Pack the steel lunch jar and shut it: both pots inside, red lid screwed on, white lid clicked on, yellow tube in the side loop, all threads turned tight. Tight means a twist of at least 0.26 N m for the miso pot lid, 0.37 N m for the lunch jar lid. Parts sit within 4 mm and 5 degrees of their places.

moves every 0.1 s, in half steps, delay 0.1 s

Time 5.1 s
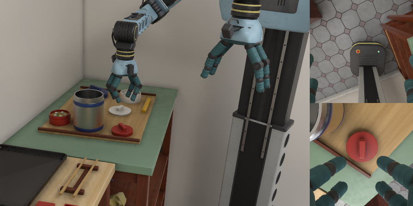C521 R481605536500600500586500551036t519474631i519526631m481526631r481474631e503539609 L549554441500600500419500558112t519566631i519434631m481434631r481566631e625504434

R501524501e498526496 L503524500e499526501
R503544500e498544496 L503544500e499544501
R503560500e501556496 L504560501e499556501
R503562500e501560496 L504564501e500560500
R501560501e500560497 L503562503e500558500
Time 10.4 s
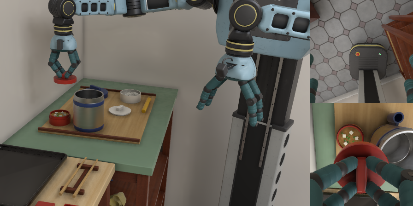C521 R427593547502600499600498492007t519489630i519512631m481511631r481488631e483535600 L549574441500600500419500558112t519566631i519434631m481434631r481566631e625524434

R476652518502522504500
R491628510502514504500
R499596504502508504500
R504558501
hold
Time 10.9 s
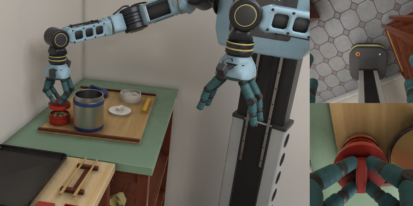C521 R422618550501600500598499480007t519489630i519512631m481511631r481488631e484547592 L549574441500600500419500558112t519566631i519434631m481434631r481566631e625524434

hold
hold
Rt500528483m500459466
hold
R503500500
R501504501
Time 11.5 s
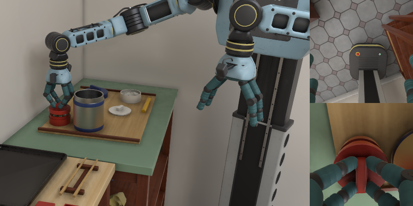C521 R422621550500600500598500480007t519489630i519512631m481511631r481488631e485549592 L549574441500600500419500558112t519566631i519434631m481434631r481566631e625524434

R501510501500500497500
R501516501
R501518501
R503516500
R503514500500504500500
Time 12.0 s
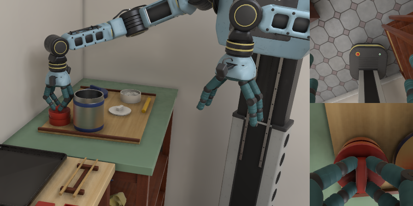C521 R422623550502600500598498480007t519489630i519512631m481511631r481488631e485550590 L549574441500600500419500558112t519566631i519434631m481434631r481566631e625524434

R504508501500526500500
R504504501500556500500
R504504501500592500500
R504504501500622500500
R504504501500642500500
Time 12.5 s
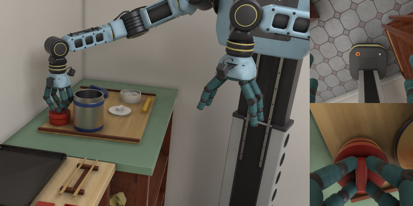C521 R422625550502600500588498452007t519489630i519512631m481511631r481488631e485551589 L549574441500600500419500558112t519566631i519434631m481434631r481566631e625524434

R504504501500650500500
R504504501500654500500
R504504501500654500500
R504504501500654500500
R504504501500654500500
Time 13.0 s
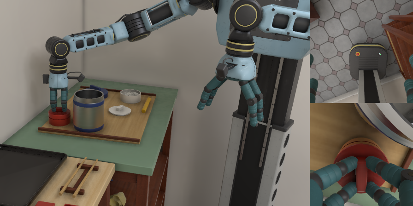C521 R422625550500600498507498400007t519489630i519512631m481511631r481488631e487554589 L549574441500600500419500558112t519566631i519434631m481434631r481566631e625524434

R504504501500656500500
R504504501500656500500
R504504501500656500500
R504504501500654500500
R504504501500654500500
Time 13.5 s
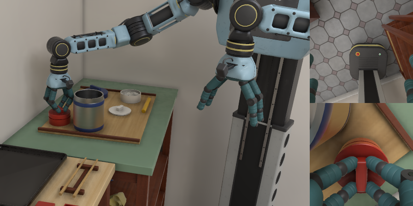C521 R422625550499600499418498442007t519489630i519512631m481511631r481488631e489558588 L549574441500600500419500558112t519566631i519434631m481434631r481566631e625524434

R504504501500654500500
R504504501500656500500
R503504500500656500500
R503504500500656500500
R503504500500654500500t500528484m500459465r500541468
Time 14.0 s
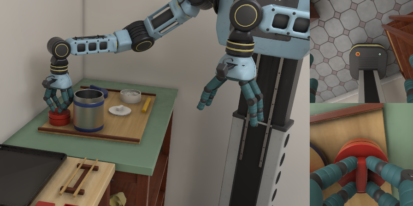C521 R422625550498600500405499531007t519489630i519512631m481511631r481488631e491562585 L549574441500600500419500558112t519566631i519434631m481434631r481566631e625524434

R503504500501654501500
R503504500501652501500
R503504500500636500500
R504504501500612500500
R504504501500574500500
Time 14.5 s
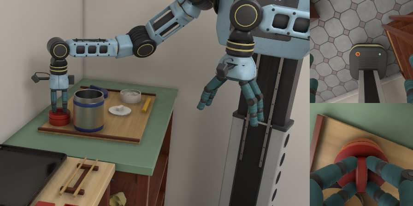C521 R422625550499600501475498597007t519489630i519512631m481511631r481488631e493566579 L549574441500600500419500558112t519566631i519434631m481434631r481566631e625524434

hold
hold
hold
hold
hold
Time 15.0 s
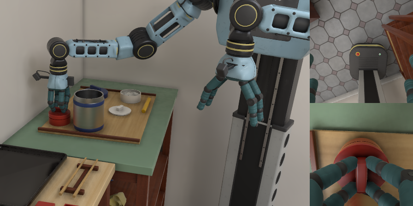C521 R422625550499600502507498600007t519489630i519512631m481511631r481488631e494567577 L549574441500600500419500558112t519566631i519434631m481434631r481566631e625524434

R503502500t500515494i500476487m500475486r500524487
R503500500t500499500i500499500m500499500r500499500
R501498501t500498500i500502500m500502500r500498500
R501496501t500496500i500504500m500504500r500496500
R503486500499500499500t500493500i500507500m500508500r500493500
R504476501499498499500t500492500i500508499m500509499r500492500
R504472501499482499500t500495500i500505500m500506500r500495500e494490513
R506474502499458499500i500502500m500502500r500498500e491486516
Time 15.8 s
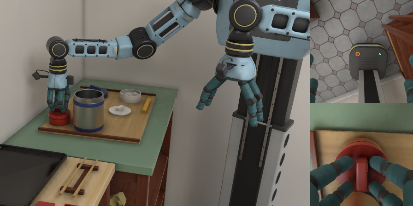C521 R422624550500600501507499600022t519481631i519519631m481519631r481481631e494566577 L549574441500600500419500558112t519566631i519434631m481434631r481566631e625524434

R503482503499422499500
R504490501499392499500
R501496501500372500500
R503498500500362500500
R503498500500358500500
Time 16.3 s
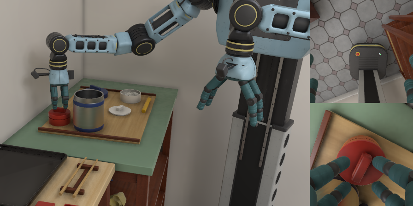C521 R422621550500600501458499591026t519479631i519521631m481521631r481479631e492564581 L549574441500600500419500558112t519566631i519434631m481434631r481566631e625524434

R504496501499356499500
R504498501499356499500
R503498503499356499500
R503498503500358500500
R503498503500358500500
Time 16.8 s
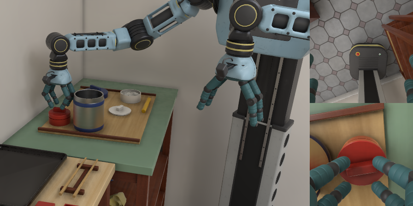C521 R422621550500600501404500527026t519479631i519521631m481521631r481479631e490560586 L549574441500600500419500558112t519566631i519434631m481434631r481566631e625524434

R501496501500358500500
R503498500499356499500
R504498501499356499500
R504498501499358499500
R504498501500370500500
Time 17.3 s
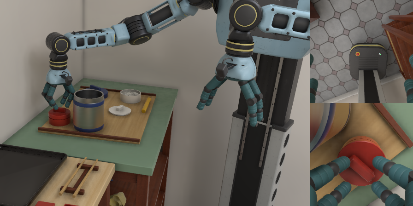C521 R422621550499600500429500429026t519479631i519521631m481521631r481479631e488556589 L549574441500600500419500558112t519566631i519434631m481434631r481566631e625524434

R503496500500388500500
R503498500500424500500
R503496500500458500500
R503498503
hold
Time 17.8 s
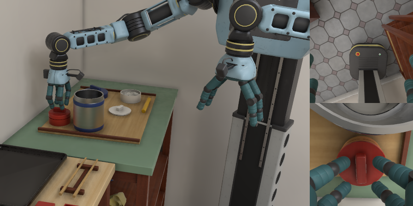C521 R422621550500600500490500400026t519479631i519521631m481521631r481479631e487554590 L549574441500600500419500558112t519566631i519434631m481434631r481566631e625524434

hold
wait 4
R506496500
hold
hold
hold
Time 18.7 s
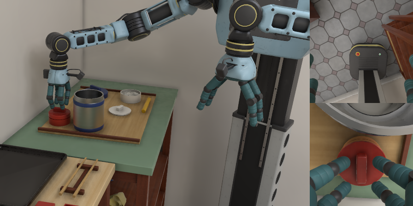C521 R422621550500600500492500400026t519479631i519521631m481521631r481479631e487554590 L549574441500600500419500558112t519566631i519434631m481434631r481566631e625524434

R503498500t500504500i500495500m500495500r500505500
R503506500
R503516500i500495500m500495500
R503522500t500504500i500495500m500495500r500505500
R501522501t500504500i500495500m500495500r500505500
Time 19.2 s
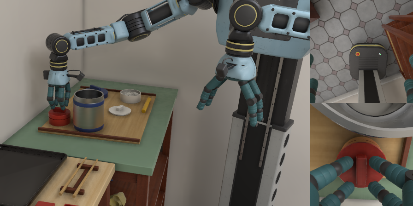C521 R422622550500600500492500400017t519483631i519516631m481516631r481483631e487554590 L549574441500600500419500558112t519566631i519434631m481434631r481566631e625524434

R503514500i500495500m500495500r500505500
R504508501t500504500i500495500m500495500r500499500
R504508501t500505498i500491496m500491496r500509496
R504512501500502500500t500516492i500474485m500474485r500527485
R504518501500520500500t500526485i500462472m500462472r500540472
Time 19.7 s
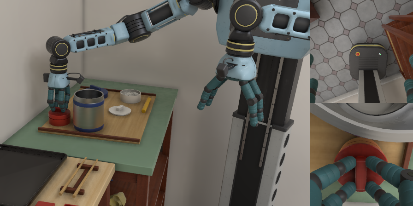C521 R422625550500600500492500400009t519487631i519512631m481512631r481486631e487555589 L549574441500600500419500558112t519566631i519434631m481434631r481566631e625524434

R504520501500544500500t500528482i500460468m500460468r500542468
R504520501500580500500t500527483i500461469r500541469
R504522501500610500500
R504524501501632499500
R504524501500640497500i500461469
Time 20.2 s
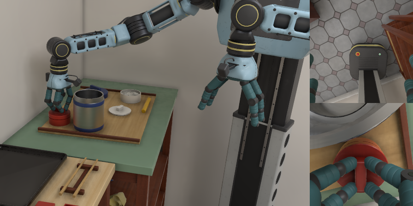C521 R422625550498600500452499412007t519488629i519511630m481510630r481487630e488556587 L549574441500600500419500558112t519566631i519434631m481434631r481566631e625524434

R504526501500644497500
R506526502499644499500
R506526502499646499500
R506526502499646499500
R504528501500646497500
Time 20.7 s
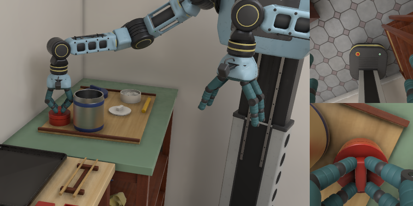C521 R422625550499600500402499478007t519488629i519511630m481511630r481488630e490560584 L550574441500600500419500558112t519566631i519434631m481434631r481566631e625524434

R504528501500646497500
R504526501500646497500
R504526501499644499500
R504528501499632499500
R504528501499614499500
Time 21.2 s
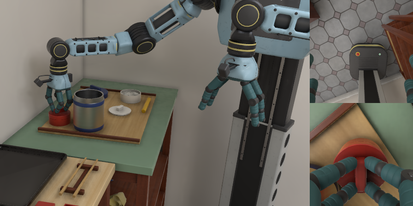C521 R422626550499600501427499568007t519488629i519511630m481511630r481488630e491563580 L550574441500600500419500558112t519566631i519434631m481434631r481566631e625524434

R504528501500588497500
R506528500500566497500
R504528501500550497500
R506528500501542499500
R504528501500540500500
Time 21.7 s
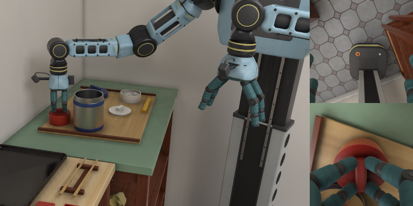C521 R422626550500600500478500598007t519488629i519511630m481511630r481488629e493565577 L550574441500600500419500558112t519566631i519434631m481434631r481566631e625524434

R504528501500538500500
R504528501499538499500
R504528501500538497500
R503528500500532497500
R503528500500524497500
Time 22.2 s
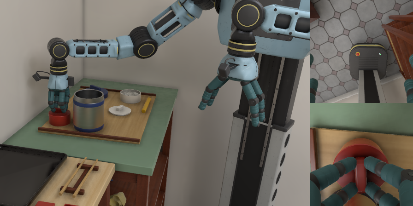C521 R422626550500600500505500600007t519487629i519510629m481511630r481488629e493566576 L550574441500600500419500558112t519566631i519434631m481434631r481566631e625524434

R503528500499518499500
R496504502500496500500
hold
hold
hold
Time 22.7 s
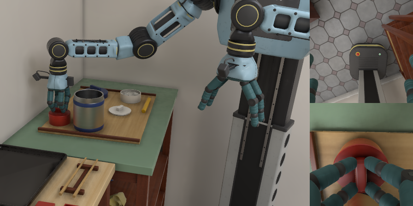C521 R422626550500600501509499600007t518488629i519511630m481511630r481488629e493566576 L549574441500600500419500558112t519566631i519434631m481434631r481566631e625524434

hold
R499504501t500517492i500473484m500473484r500527485
R499502501t500503499i500495498m500495498r500505498
Rt500498500i500502500m500502500r500498500
Rt500496500i500503500m500504500r500496500
R499500501499500504500t500492500i500509500m500510500r500492500
R497496503500498508500t500489501i500512500m500512500r500489500
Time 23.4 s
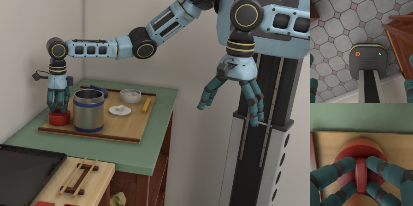C521 R422626550500600501508499600012t518485629i519514630m481514630r481486630e493566576 L549574441500600500419500558112t519566631i519434631m481434631r481566631e625524434

R499490501499498516500t500492502i500510501m500509501r500491501
R500486503501496523500
R499486501500496527500
R499486501500496527500
R497488500500498521500
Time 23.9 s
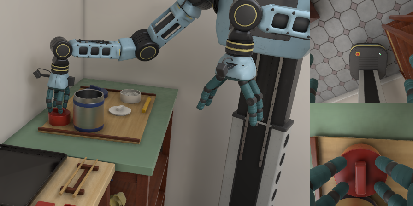C521 R420624550490599501506500600033t518475631i519525631m481525631r481476631e497569580 L549574441500600500419500558112t519566631i519434631m481434631r481566631e625524434

R499492501501498517500
R500494500
hold
hold
hold
